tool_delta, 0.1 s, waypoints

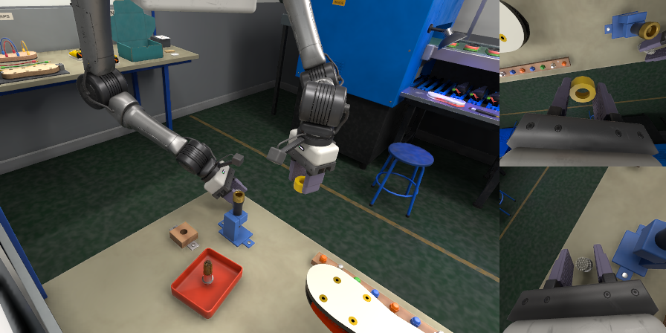R 15 553 660, 76 64 -9, -12 0 -99, 36. L 148 366 502, 0 100 0, -46 0 89, 38. Base. Camera 1430, 5 56 83, 100 -8 0

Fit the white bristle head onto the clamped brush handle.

R493500507500500500500 L500500500500500502493 B500500500
